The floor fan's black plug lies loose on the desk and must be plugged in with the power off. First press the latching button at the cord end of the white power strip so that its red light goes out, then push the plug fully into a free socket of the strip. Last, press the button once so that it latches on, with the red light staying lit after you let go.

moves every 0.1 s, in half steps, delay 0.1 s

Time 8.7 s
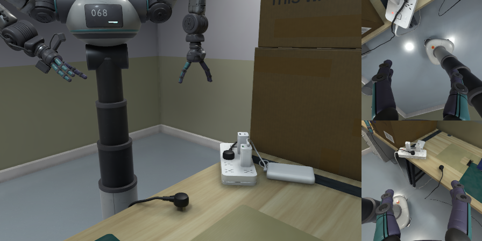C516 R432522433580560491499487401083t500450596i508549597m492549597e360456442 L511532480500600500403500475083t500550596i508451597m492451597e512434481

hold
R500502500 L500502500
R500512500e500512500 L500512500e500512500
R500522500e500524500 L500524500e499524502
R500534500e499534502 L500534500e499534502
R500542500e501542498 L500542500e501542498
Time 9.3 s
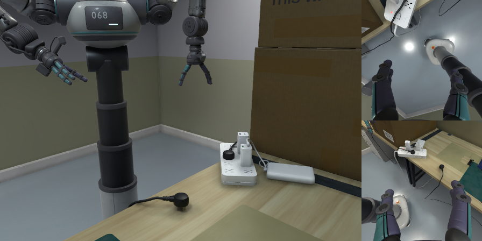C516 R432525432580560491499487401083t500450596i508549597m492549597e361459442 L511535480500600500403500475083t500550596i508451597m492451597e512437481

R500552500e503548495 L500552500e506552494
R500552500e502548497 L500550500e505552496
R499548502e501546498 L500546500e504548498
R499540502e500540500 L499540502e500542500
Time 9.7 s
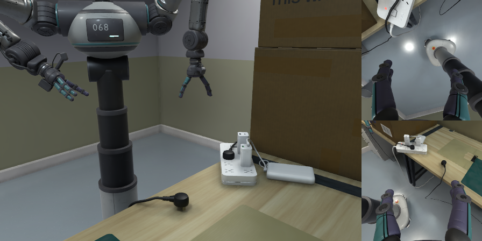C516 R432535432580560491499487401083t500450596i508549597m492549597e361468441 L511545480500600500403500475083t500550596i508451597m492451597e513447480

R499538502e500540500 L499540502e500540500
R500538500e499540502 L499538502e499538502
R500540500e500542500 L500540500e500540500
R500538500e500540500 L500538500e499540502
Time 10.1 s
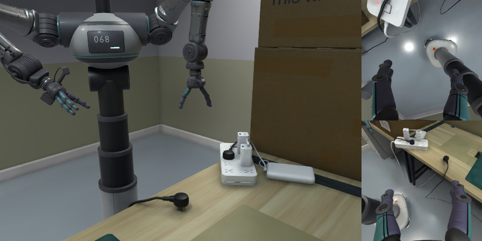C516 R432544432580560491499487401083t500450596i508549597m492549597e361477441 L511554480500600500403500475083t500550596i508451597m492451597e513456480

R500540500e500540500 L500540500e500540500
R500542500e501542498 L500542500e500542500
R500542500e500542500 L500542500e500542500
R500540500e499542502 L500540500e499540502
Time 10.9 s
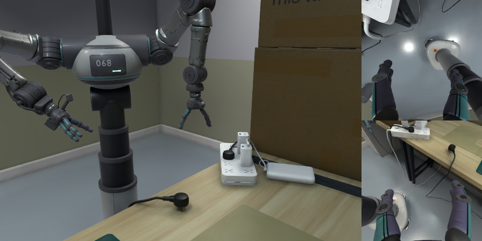C516 R432562433580560491499487401083t500450596i508549597m492549597e361495441 L511572481500600500403500475083t500550596i508451597m492451597e513474481

R500534500e498536503 L500534500e496534502
R500524500e494530506 L500524500e491524506
L500512500
R500502500
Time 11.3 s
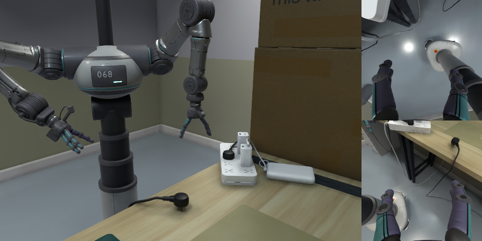C516 R432569433580560491499487401083t500450596i508549597m492549597e361503442 L511579480500600500403500475083t500550596i508451597m492451597e512481481

hold
hold
hold
L516494493496496495500t500497500i500503500m500503500
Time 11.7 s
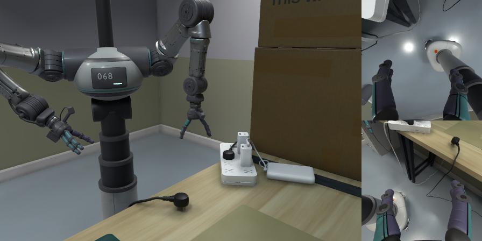C516 R433570432580560491499487401083t500450596i508549597m492549597e360503442 L511580480500600500403500475083t500550596i508451597m492451597e512481481

L533488488492490490500t500494500i500506500m500506500
L550484479489484484500t500491500i500509500m500509500
L561480474487482480500t500490500i500510500m500510500
L568478469485480479500t500490500i500511500m500511500
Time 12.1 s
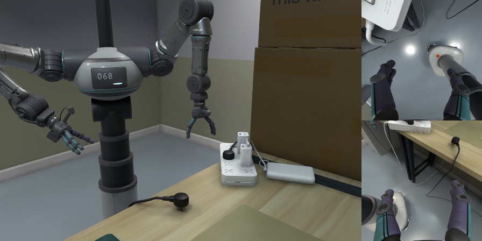C516 R433570433580560491499487401083t500450596i508549597m492549597e360504442 L517578478507600495405505469077t500544596i508457597m492457597e511480483

L571480469483478478500t500492500i500511500m500511500
L570484470483478478500t500494500i500511500m500511500
L563486473485480479500t500495500i500504500m500504500
L554490477488484481500t500494500i500504500m500504500
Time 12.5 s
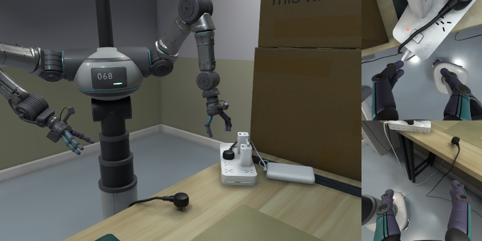C516 R432570432580560491499487401083t500450596i508549597m492549597e360504442 L532574471524596486413515453054t500534596i508469597m492469597e512478485

L547494482491488485500t500499500i500501500m500501500
L534502486493490489500t500493500i500511499m500511499
L522508490495492492500t500502500i500501500m500501500
L510508495t500499500i500501500m500501500
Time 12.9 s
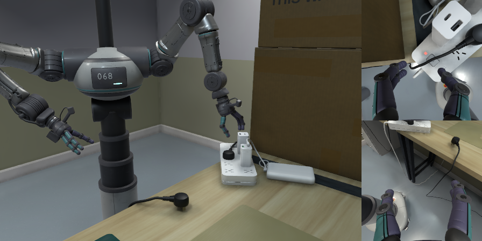C516 R432570432580560491499487401083t500450596i508549597m492549597e360504442 L543572467536591482420521443045t500530597i508473597m492473597e513480484

L503504499498498499500t500499499i500497500m500497500
L499500502
hold
L500500500t500499500
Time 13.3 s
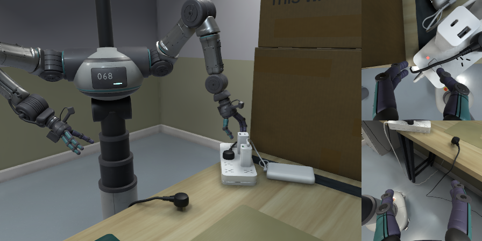C516 R432570432580560491499487401083t500450596i508549597m492549597e360504442 L544573466538591482422521441042t500528596i508474597m492474597e514481483

L503508499
L503518499
L502522501
L500522500
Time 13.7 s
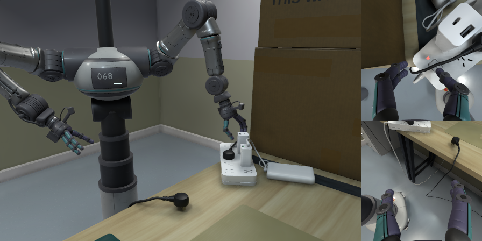C516 R432570432580560491499487401083t500450596i508549597m492549597e360504442 L544575466538591482422521441042t500527596i508474597m492474597e515483482

L500518500500502500500
L500516500
L500512500
L500510500
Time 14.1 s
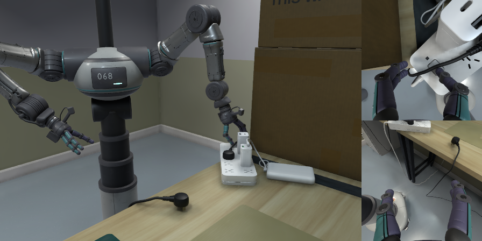C516 R432570432580560491499487401083t500450596i508549597m492549597e360504442 L544579466538591481421521442042t500527596i508474597m492474597e517486482

hold
Lt500502501
hold
Lt500503502
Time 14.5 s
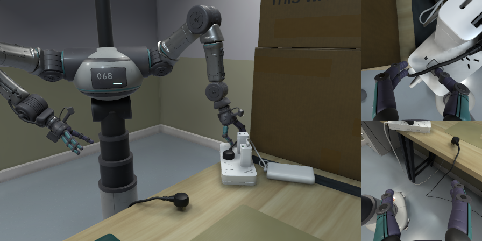C516 R432570433580560491499487401083t500450596i508549597m492549597e360504442 L544580466538591481421520442040t500525595i508474597m492474597e518487482

hold
L502504501t500505502i500499500m500499500
L499484494500496500500t500510501i500495500m500495500
L490460482497490501500t500515500i500492500m500492500
L474442458494486501500t500514499i500492500m500492500
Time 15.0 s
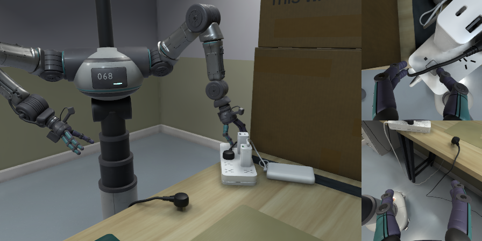C516 R433570432580560491499487401083t500450596i508549597m492549597e361504442 L544577465537591481422519440048t500531597i508472597m492472597e517485482

L460440440492484502500t500505499
L454446427491484504500t500499500
L450454422491484504500
L447458418489482503500
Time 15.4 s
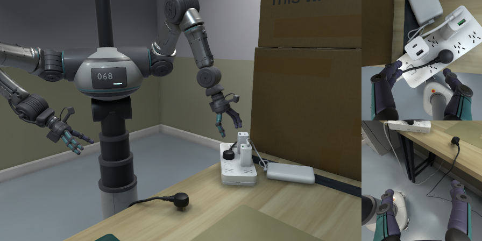C516 R433570432580560491499487401083t500450596i508549597m492549597e360504442 L535565452538590480429514431062t500538596i508465597m492465597e500478477

L447462415489482503500t500499500
L445466414490482505500
L445468414490482505500e417530479
L444470416489482503500e444526489
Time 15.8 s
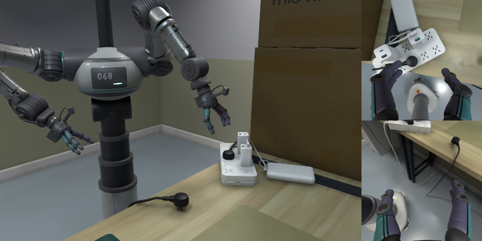C516 R432570432580560491499487401083t500450596i508549597m492549597e361504442 L524558434538590478439507421060t500537596i508465597m492465597e477481469

L444470416489482503500e472516492
L445472414491482504500e492514490
L446474413491482504500e502518485
L445474414488482504500e504526482
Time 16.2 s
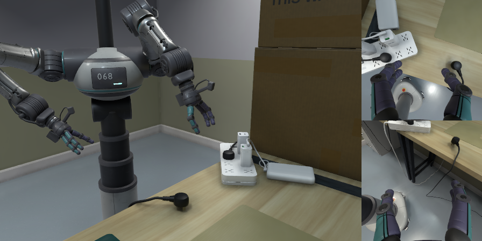C516 R432570432580560491499487401083t500450596i508549597m492549597e360504442 L512552415539589477450500414060t500536596i508465597m492465597e470485467

L445474414488482504500e506538475
L450478422489484503500e511546471
L456482430491486504500e514554469
L463484442492488502500e516558470
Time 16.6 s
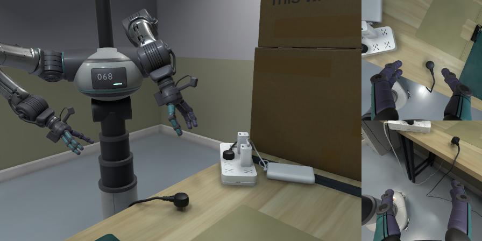C516 R432570432580560491499487401083t500450596i508549597m492549597e360504442 L501547398540588475461492408060t500536596i508465597m492465597e471493462

L472488454493490503500e519560474
L485492474
L494496491
hold
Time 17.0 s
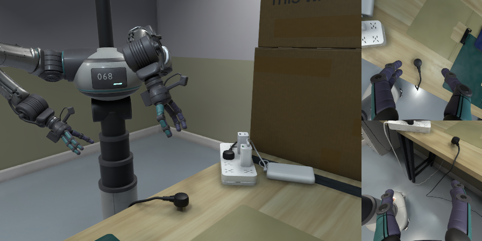C516 R432570432580560491499487401083t500450596i508549597m492549597e360504442 L496545390540588475466489407060t500537596i508465597m492465597e474504457

hold
hold
R500508500e500508500 L500506500e500508500
R500522500e500522500 L500520500e500522500
R500536500e500534500 L500536500e500534500
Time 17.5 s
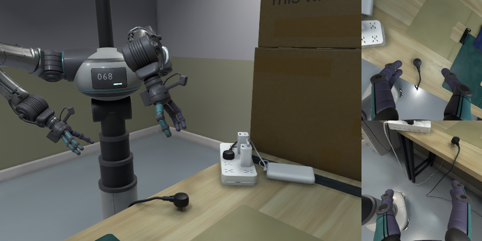C516 R432570432580560491499487401083t500450596i508549597m492549597e361504442 L496545390540588474466488407060t500536596i508465597m492465597e474505456

R500546500e504544498 L500548500e497540501
R499548502e505544496 L500548500e497542501
R499542502e504540498 L500542500e500538500
R500536500e500536500 L502536501e500536500
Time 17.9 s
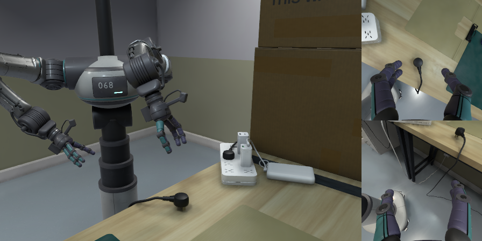C516 R432580432580560491499487401083t500450596i508549597m492549597e361513441 L496555390540588475466488407060t500537596i508465597m492465597e474513456

R500536500e500538500 L501536503e500536500
R500536500e499538502 L499536502e500538500
R501538503e499540502 L500538500e500540500
R502538501e500540500 L500538500e500540500
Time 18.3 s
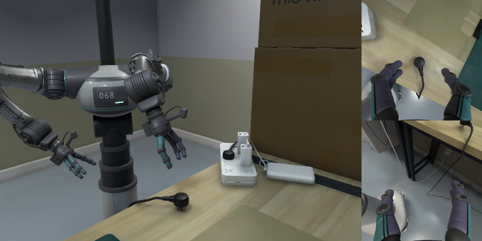C516 R432588432580560491499487401083t500450596i508549597m492549597e361521441 L496563390540588475466488407060t500536596i508465597m492465597e474521456

R500538500e500540500 L500538500e500540500
R500534500e499536502 L500534500e502538501
R499524502e494530506 L500524500e502534501
Le501520503
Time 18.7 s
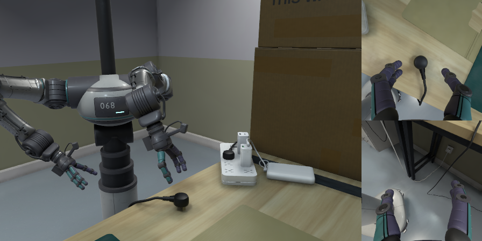C516 R432596432580560491499487401083t500450596i508549597m492549597e361529441 L496571390540588475466488407060t500536596i508465597m492465597e474529456

R500502500
hold
hold
hold
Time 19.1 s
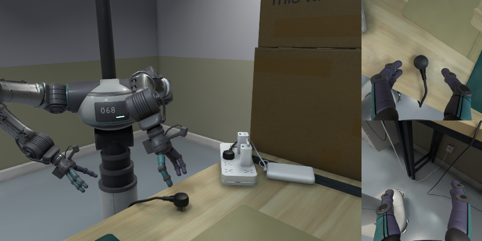C516 R432597433580560491499487401083t500450596i508549597m492549597e360531442 L496572390540588474466488407060t500536596i508465597m492465597e474532456

L504516498t500498500i500502500m500502500
L507532493498502499500t500495500i500505500m500505500
L510540492
L510538492t500496500i500505500m500505500
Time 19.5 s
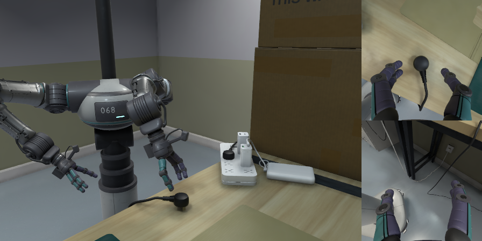C516 R432597433580560491499487401083t500450596i508549597m492549597e360531442 L496576389540588474466488407057t500535596i508467597m492467597e475534456

L509532494i500505500m500505500
L508524495t500498500i500505500m500505500
L504514498t500498500i500505500m500505500
Lt500497500i500505500m500505500
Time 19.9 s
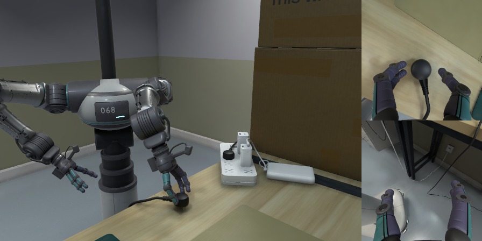C516 R432597432580560491499487401083t500450596i508549597m492549597e360531442 L498582388540588474465488407047t500531596i508472597m492472597e477540455

Lt500497500i500505500m500505500
Lt500496500i500505500m500505500
Lt500495500i500505500m500505500
Lt500495500i500505500m500505500
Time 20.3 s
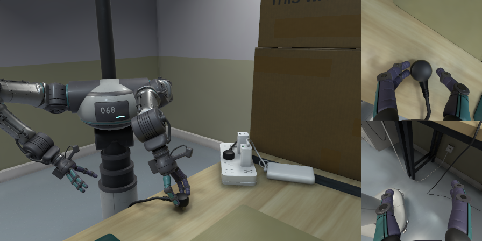C516 R432597433580560491499487401083t500450596i508549597m492549597e360531442 L498583388540588474465488407039t500528596i508478597m492478597e478541454

Lt500495500i500505500m500505500
Lt500495500i500505500m500505500
Lt500495500i500505500m500505500
Lt500500499i500505500m500501500
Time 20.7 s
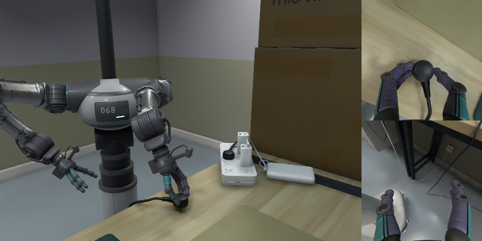C516 R432597433580560491499487401083t500450596i508549597m492549597e360531442 L498583388540588473465488407029t500523596i508483597m492482597e477541454

Li500505500
L503496502t500489497i500507497m500509497
L510480511500504500500t500473489i500517492m500520492
L521464523499510497500t500468484i500520489m500524489
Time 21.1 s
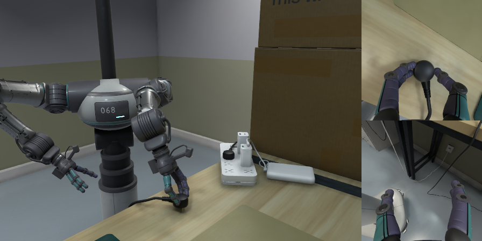C516 R432597432580560491499487401083t500450596i508549597m492549597e360531442 L499583388540588474465488407027t500523596i508487597m492483597e477540454

L540460541499514497500t500471485i500520490
L559464557501518498500t500471485i500522489m500525488
L569470571501520498500
L575478577501520498500t500471484i500523488m500526487
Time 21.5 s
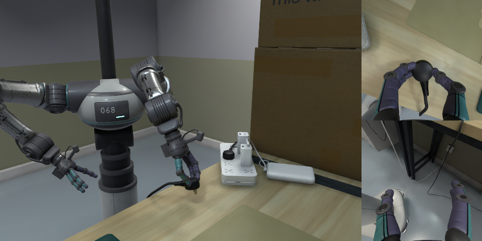C516 R432597432580560491499487401083t500450596i508549597m492549597e360531442 L507575396539587469456488411023t500519595i508487596m492484597e475522460

L573484576501520498500t500470484
L568492573503518499500t500468480i500526485m500529484e560446547
L559498565503516499500t500465477i500528483m500531482
L550502552501514498500t500465476i500529482
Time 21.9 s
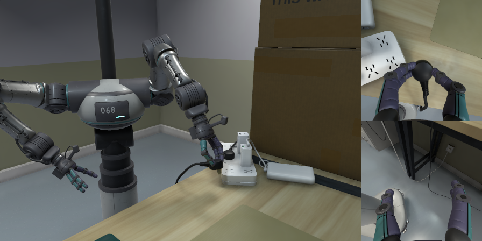C516 R432597433580560491499487401083t500450596i508549597m492549597e360531442 L522572411535587465443489418023t500519595i508487596m492484597e485508470

L538508538501510498500
L525512525500508500500
L512508515
hold
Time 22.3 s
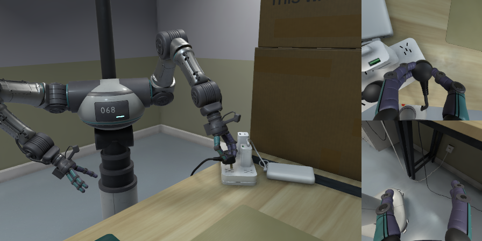C516 R432597433580560491499487401083t500450596i508549597m492549597e360531442 L530573420532587462436490423022t500519595i508487596m492484597e493504475

hold
L500500500
hold
hold
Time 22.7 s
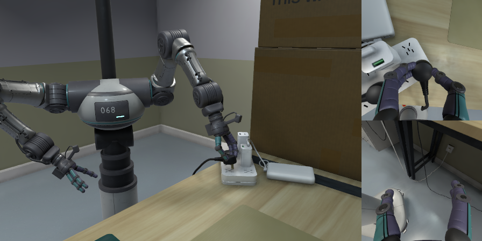C516 R432597433580560491499487401083t500450596i508549597m492549597e360531442 L531574420532587462436490424022t500519595i508487596m492484597e494504476

L500498500
hold
hold
hold
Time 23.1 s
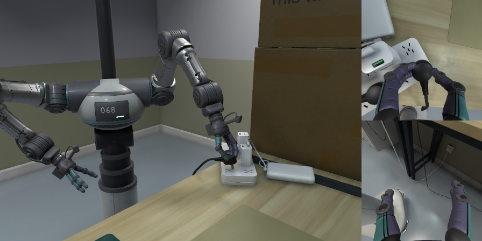C516 R432597433580560491499487401083t500450596i508549597m492549597e360531442 L531574420532587462436490424022t500519595i508487596m492484597e494504476

hold
hold
hold
L502500501509500505500
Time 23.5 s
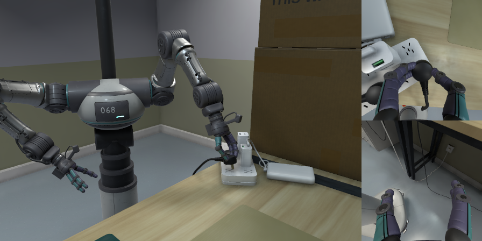C516 R432597433580560491499487401083t500450596i508549597m492549597e360531442 L531574420532587462436490424022t500519595i508487596m492484597e494504476

L503502499515498509500
L504502498519496512500
L504502498518496513500
L503502499516496512500
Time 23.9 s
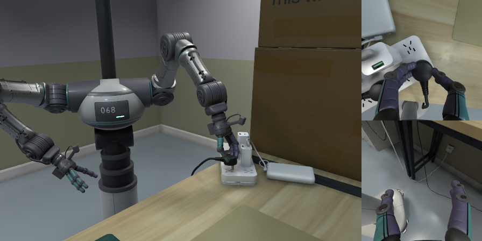C516 R432597432580560491499487401083t500450596i508549597m492549597e360531442 L531574420527592472438494422022t500519595i508487596m492484597e496506474

L500500500514498508500
L500500500509500505500t500466477m500532481
hold
hold
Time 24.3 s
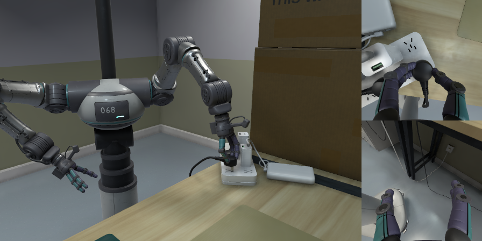C516 R432597432580560491499487401083t500450596i508549597m492549597e360531442 L531575420522595480439497421022t500519595i508487596m492484597e498509473

hold
L500500500
L500504500500498500500
L500506500
L500506500
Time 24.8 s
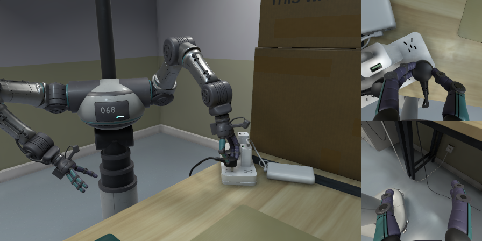C516 R432597433580560491499487401083t500450596i508549597m492549597e360531442 L532575420522595480440497420022t500519595i508487596m492484597e498509472

L500508500
L500510500
hold
hold
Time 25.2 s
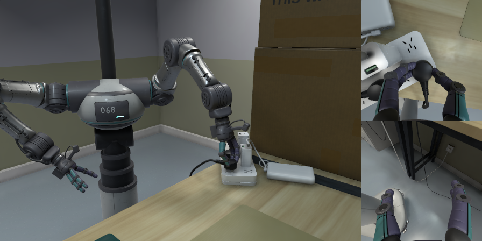C516 R432597433580560491499487401083t500450596i508549597m492549597e360531442 L532577420522595480440497420022t500519595i508487596m492484597e499510472

L499502502500500500500
hold
hold
L500502500
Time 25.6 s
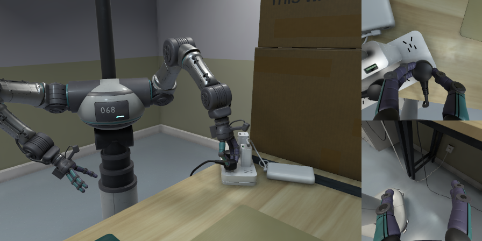C516 R432597433580560491499487401083t500450596i508549597m492549597e360531442 L531577420522595479440497420022t500519595i508487596m492484597e498510472

hold
L500504500
L500508500
L500514500
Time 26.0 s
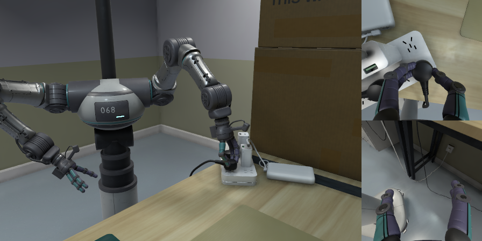C516 R432597433580560491499487401083t500450596i508549597m492549597e360531442 L532577420522595479440497420022t500519595i508487596m492484597e498510472

L500518500
L500518500
L499520502
L500522500
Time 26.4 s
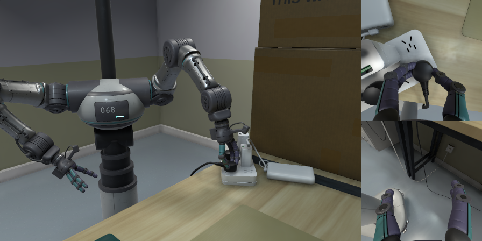C516 R432597433580560491499487401083t500450596i508549597m492549597e360531442 L532579420523595479440497420022t500519595i508487596m492484597e499511471

L500524500502500501500
L500522500
L500520500t500465476i500528483m500531483
hold
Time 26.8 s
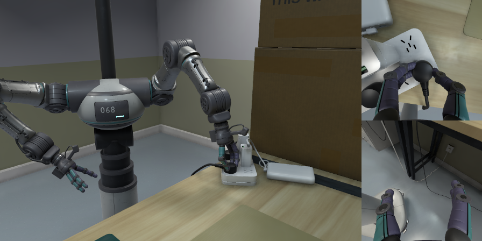C516 R432597433580560491499487401083t500450596i508549597m492549597e360531442 L531580420523595479440497420023t500519595i508487596m492484596e498511470

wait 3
L500512500t500474487i500520491m500522491
L500504500t500493498i500505499m500506499
L500504500t500501500i500500501m500500501
L502504501i500499500m500499500
Lt500501500
